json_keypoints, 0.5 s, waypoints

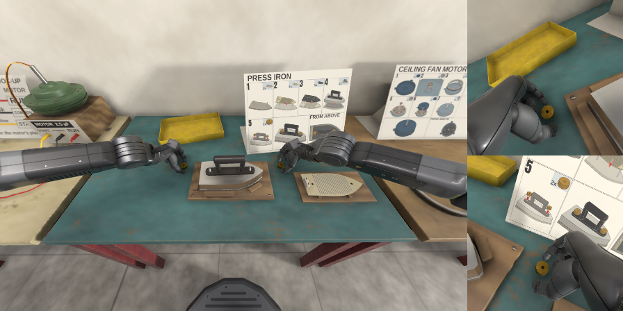R 550 -182 15, -2 29 -96, 100 6 0, 26, tips 15 18 124, 15 73 125, 6 44 74, -10 40 65, -22 40 59. L 546 191 15, 2 -30 -96, -100 -6 0, 23, tips 15 -20 124, 15 -73 125, 6 -43 74, -10 -40 65, -21 -38 58. Base. Head 0 37. Camera 165 0 479, 68 0 -73, 0 -100 0
{"right": {"points": [551.9, -217.4, 129.4, 526.6, -183.7, 14.8, 572.4, -181.1, 14.6], "thumb": [15.4, 17.6, 124.2], "index": [15.4, 73.4, 125.1], "middle": [6.5, 43.5, 73.7], "ring": [-10.0, 39.8, 64.5], "little": [-21.9, 39.6, 59.2]}, "left": {"points": [544.2, 226.2, 129.6, 524.9, 189.6, 14.9, 568.0, 192.0, 15.0], "thumb": [15.1, -19.9, 124.2], "index": [15.0, -72.8, 124.9], "middle": [6.4, -43.4, 73.8], "ring": [-9.8, -40.3, 65.4], "little": [-21.4, -38.4, 58.3]}, "base": [0.0, 0.0, 0.000], "head": [0.000, 0.649]}

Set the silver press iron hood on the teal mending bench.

{"right": {"points": [552.0, -217.4, 171.3, 527.8, -183.6, 56.6, 571.7, -181.1, 56.5], "thumb": [14.9, 19.9, 124.2], "index": [15.3, 73.2, 125.1], "middle": [6.5, 43.6, 73.9], "ring": [-10.1, 39.9, 65.2], "little": [-20.9, 38.7, 60.0]}, "left": {"points": [544.9, 225.9, 183.2, 525.7, 189.4, 68.5, 567.8, 191.7, 68.5], "thumb": [15.1, -20.7, 123.9], "index": [15.0, -72.2, 124.9], "middle": [6.4, -43.6, 73.8], "ring": [-9.9, -40.3, 65.4], "little": [-21.0, -38.6, 59.4]}}
